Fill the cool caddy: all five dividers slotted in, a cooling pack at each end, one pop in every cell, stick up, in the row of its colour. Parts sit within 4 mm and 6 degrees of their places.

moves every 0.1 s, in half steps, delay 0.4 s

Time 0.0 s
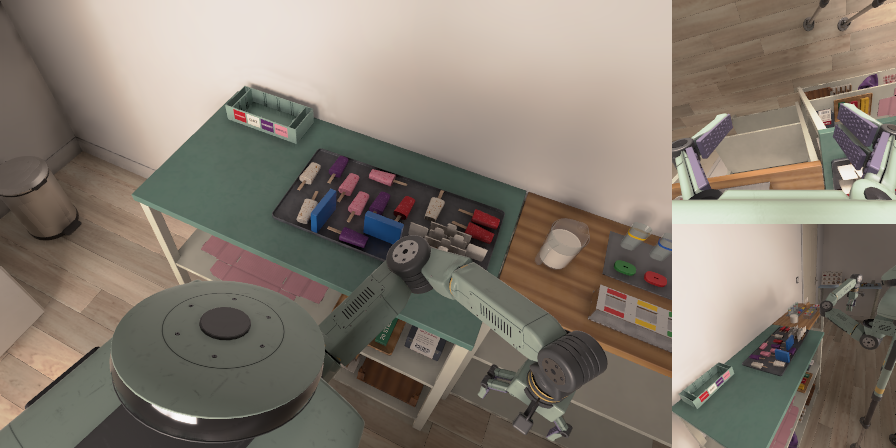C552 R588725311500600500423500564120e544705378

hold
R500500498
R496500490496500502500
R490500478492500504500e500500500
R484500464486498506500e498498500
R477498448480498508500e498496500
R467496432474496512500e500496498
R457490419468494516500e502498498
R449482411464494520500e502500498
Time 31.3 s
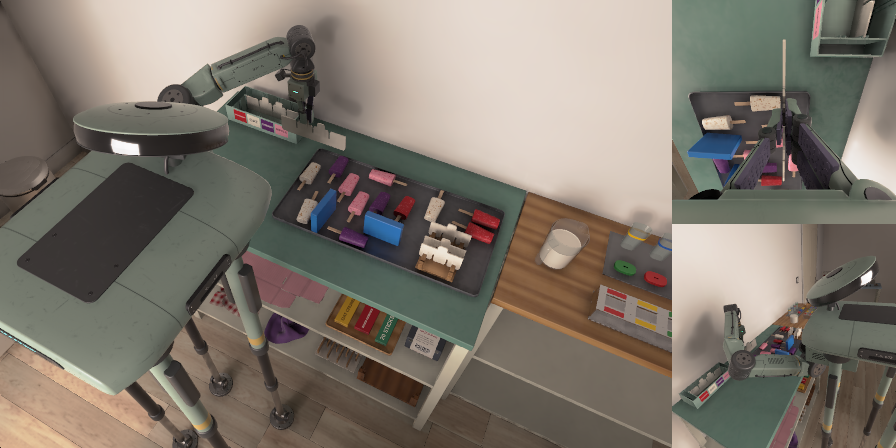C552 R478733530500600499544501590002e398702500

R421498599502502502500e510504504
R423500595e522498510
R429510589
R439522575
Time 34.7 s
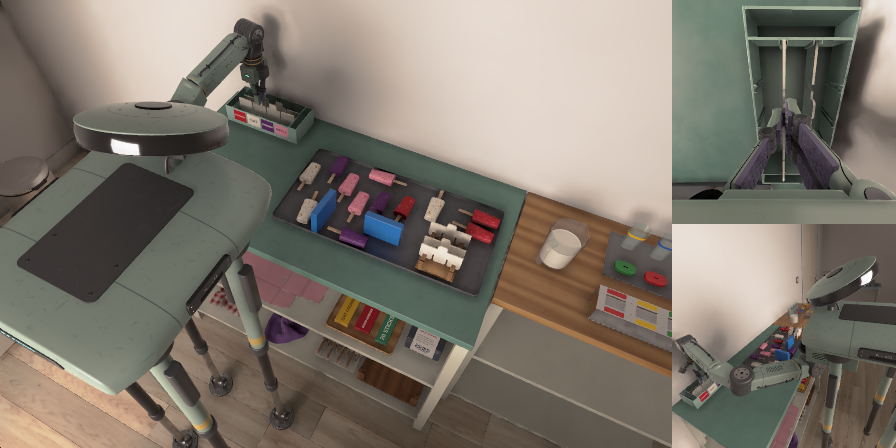C552 R437756578500600501545499589002e392718502

hold
R500500500500498500510
R500500500500498500507
hold
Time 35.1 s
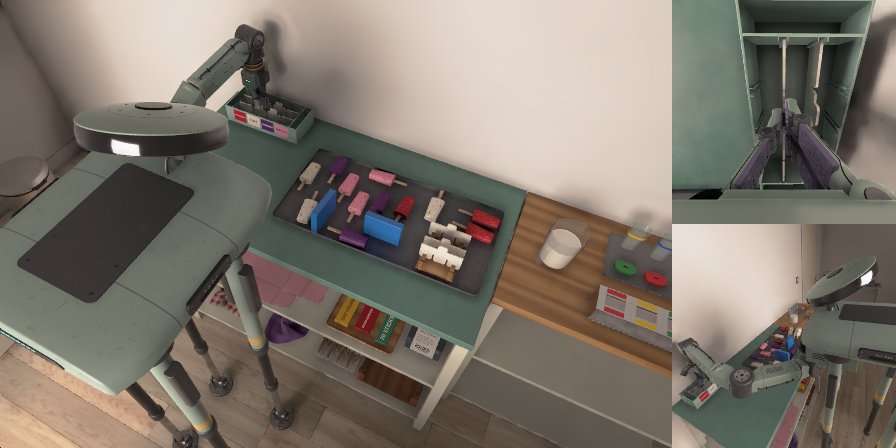C552 R437760578500600501545499589002e392719502

hold
hold
hold
hold
hold
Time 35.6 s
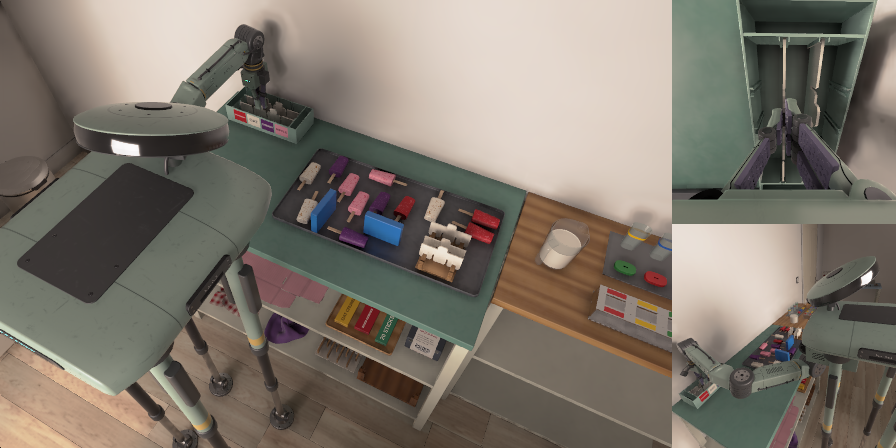C552 R437760578501600501544499590002e391719502

hold
hold
R500486500
R504470496500500500505
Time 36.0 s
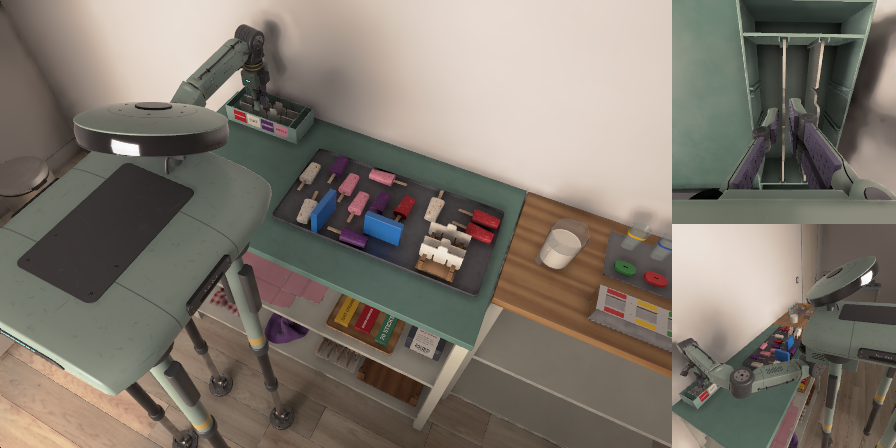C552 R437760578501600501544499590013e391719502

R524450480
R544440461e508464496
R567444439e504444486
R581460425e504450486
R589474419498500500500e508472494
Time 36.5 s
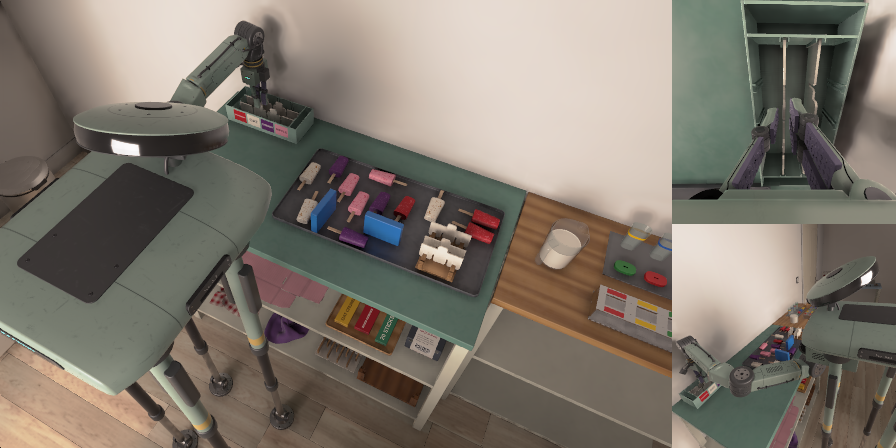C552 R438756577501600501544499590016e392718502

R595484417e516482502
R593492417e520484504
R595496415e526486506
R593496417e532488508
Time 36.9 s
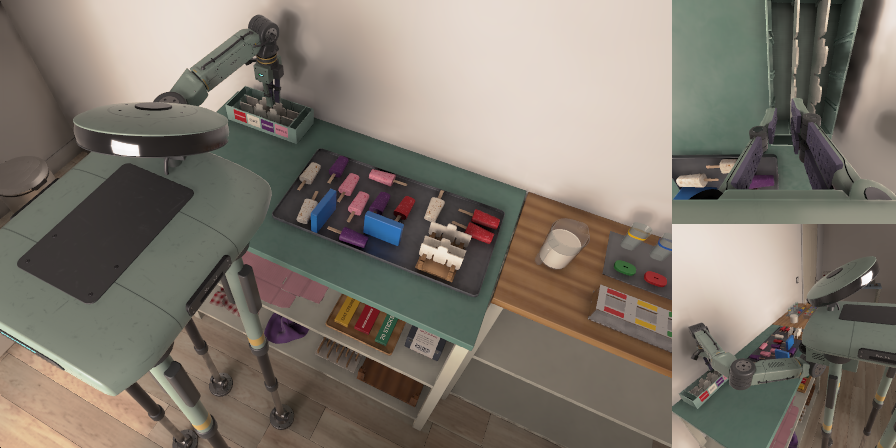C552 R456745562500600501544499590018e394707500

R593498417e540490512
R593500417e546490515
R595500415e556498519
R595498415e562498519
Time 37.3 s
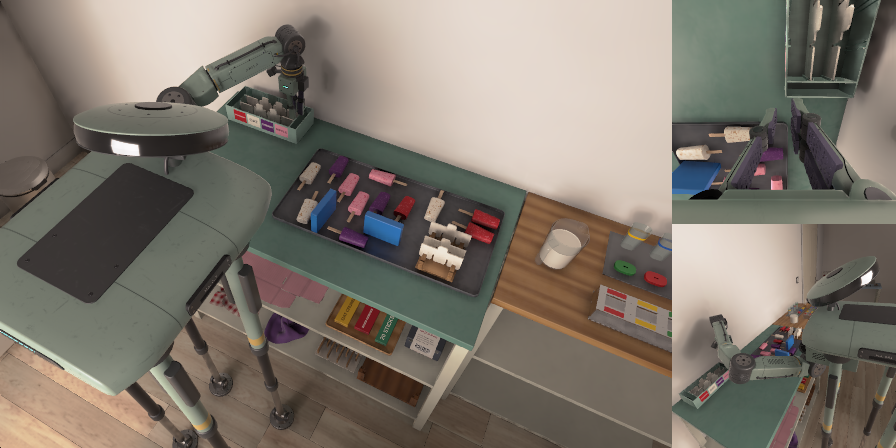C552 R473743546500600501544499590018e397705500

R595500415e568492515
R593498417e572484509
R591500419e576484505
R593500417e584482501
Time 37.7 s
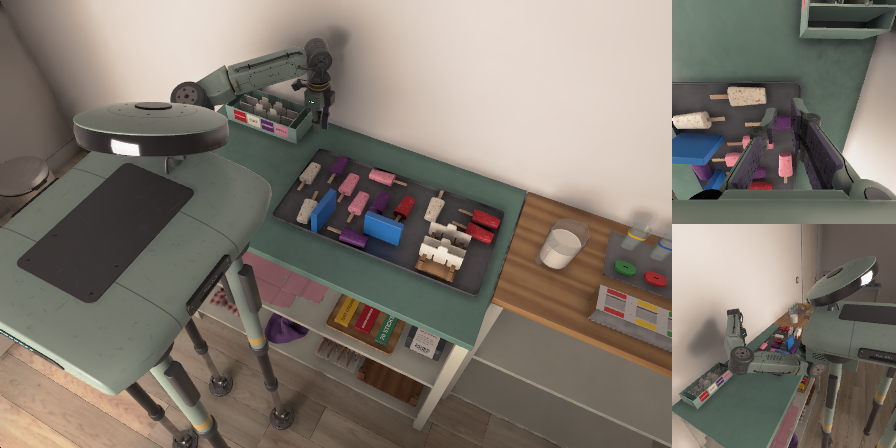C552 R496743526500600500544500590018e410703504

R593500417498498500500
R591498419
R591498419
R591498417
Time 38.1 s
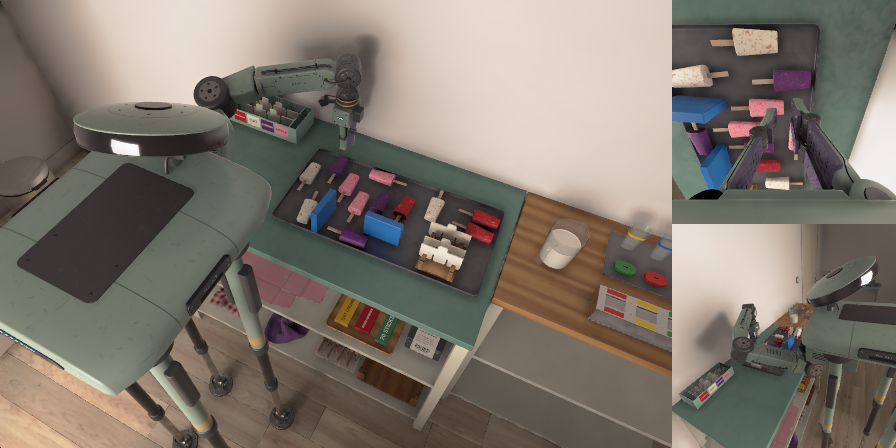C552 R513743510500600500544500590018e422700506

R593500417
R593500417e598494469
R591500417e596494461
R591498417e599496455
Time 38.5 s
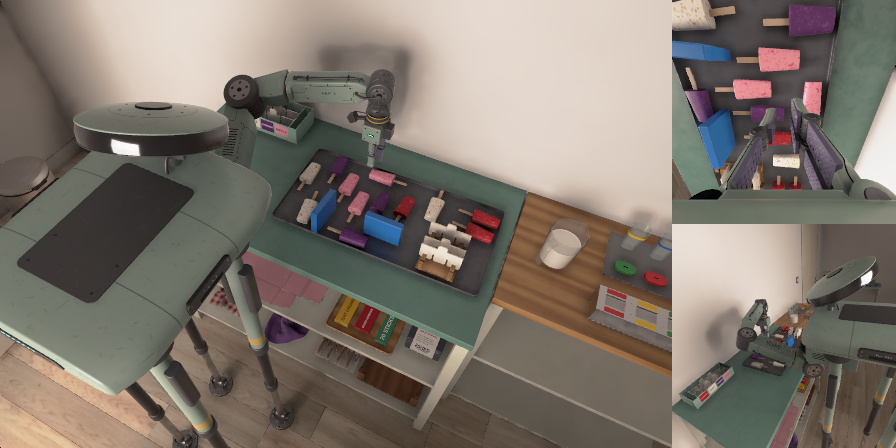C552 R536743490499600500543501590018e448698504

R591498419e597502449
R593500419e595504441
R595500417e597508431
R589504421e591510427
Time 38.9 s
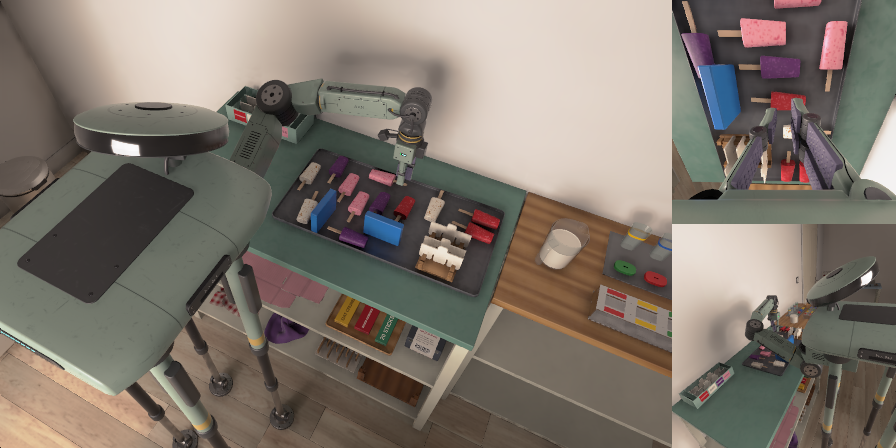C552 R553743475499600500543501590018e465697498

R581510427e581514427
R563522445
R542530465
R520530486500498498500
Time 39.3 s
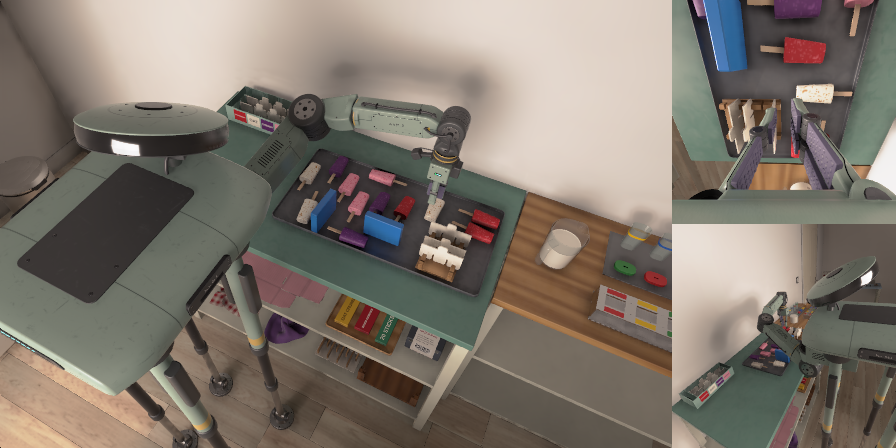C552 R573742457499600500543501590018e486698485

R506522498
hold
hold
hold
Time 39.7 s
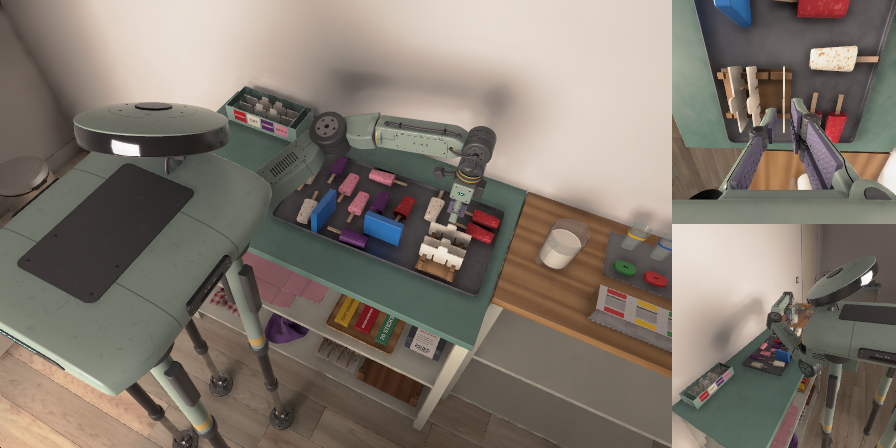C552 R585748446499600500543500590018e500703473

R500510500500500500496
R500520500
R500528500
R500530500500502498500
R500524500
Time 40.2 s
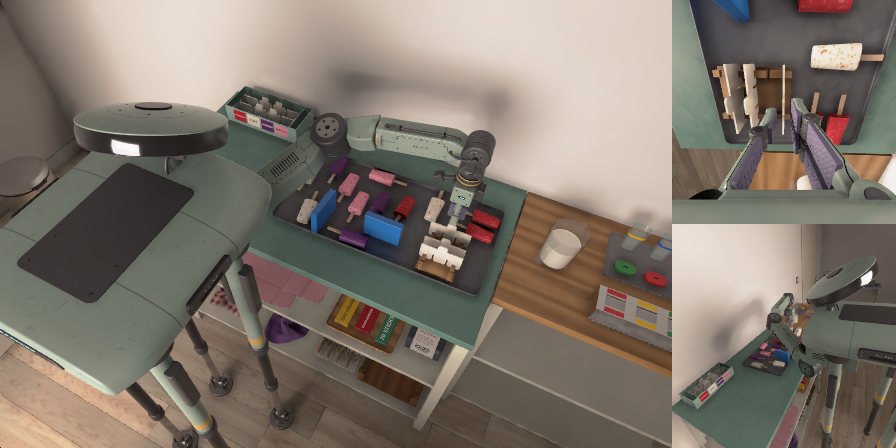C552 R585749446500600500542500591018e500703474

R500514502500500500500
R500506500
hold
R500500500500500500486
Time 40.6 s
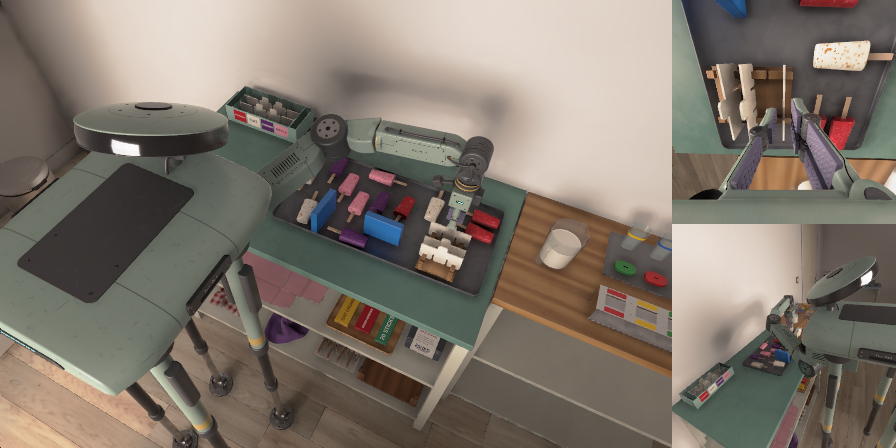C552 R585755446501600500543500590017e500706476

hold
hold
hold
hold
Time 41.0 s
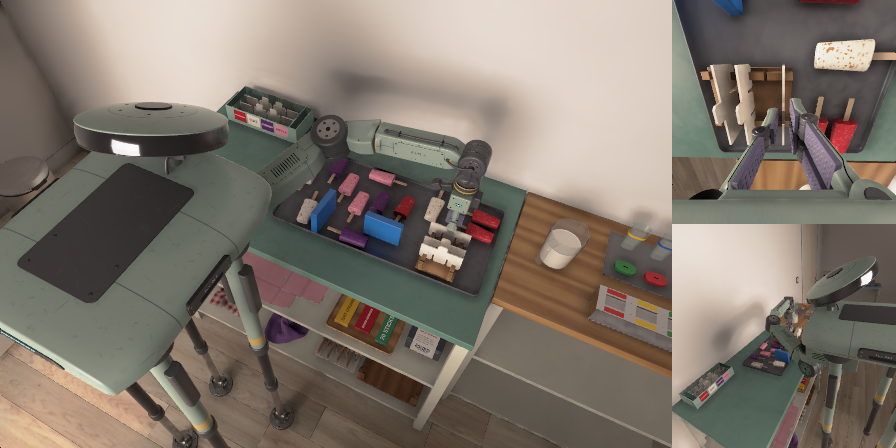C552 R585756446500600500543500590014e500707476

hold
hold
hold
R500486500e500486494
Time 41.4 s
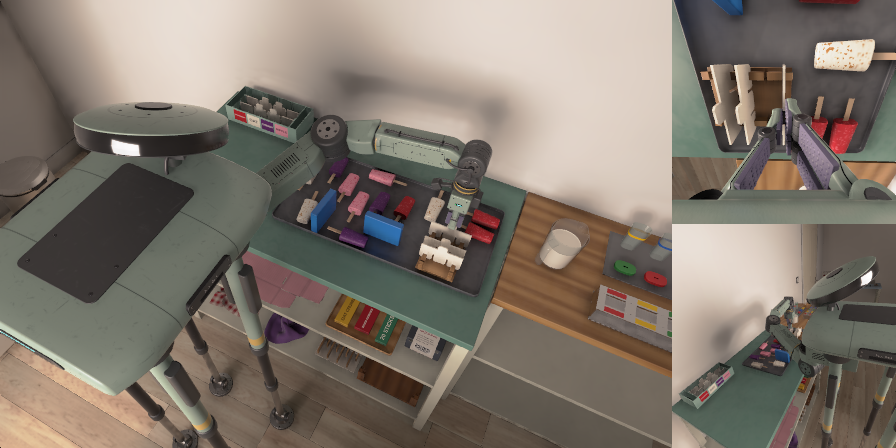C552 R585756446500600500543500590002e500707476

R500468500
R498438502
R492416508500498500500
R470412528500490500500e472454504
R445428551500482500500
R425454573500476500500
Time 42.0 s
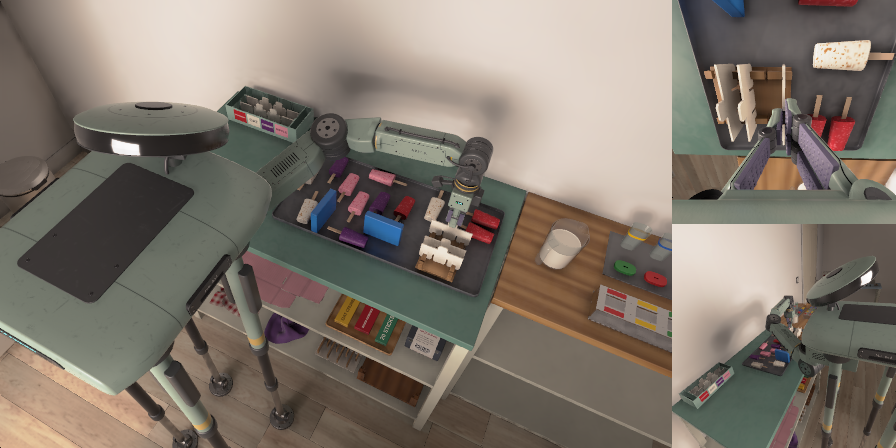C552 R585752446500600500543500590002e500703474

R417480581500474502500e423496573
R413494585500472502500e417506575
R411498587500472502500e411502567
R409498587500472502500e405496557
